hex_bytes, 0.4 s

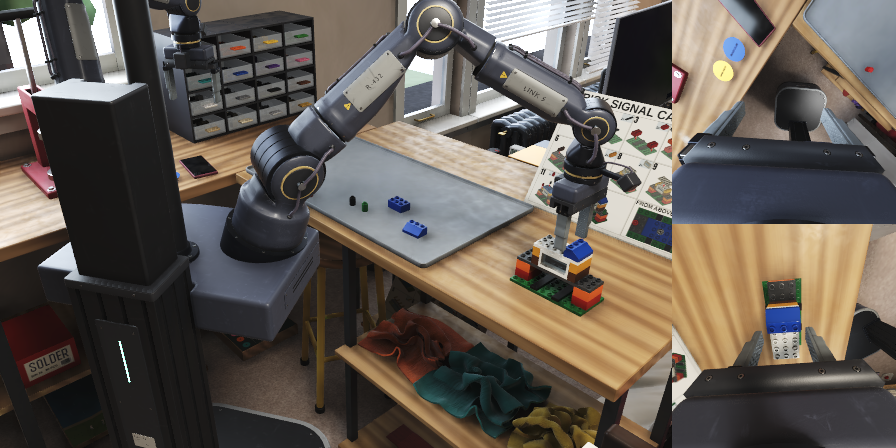R 423 574 980, -1 100 0, -77 -1 -63, 60. L -359 431 1464, 0 100 0, 96 0 -29, 110. Base. Camera 700, -1 48 88, 100 3 0

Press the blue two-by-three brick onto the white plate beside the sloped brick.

4017E17D180580B4D173A800800800800800800000800800800
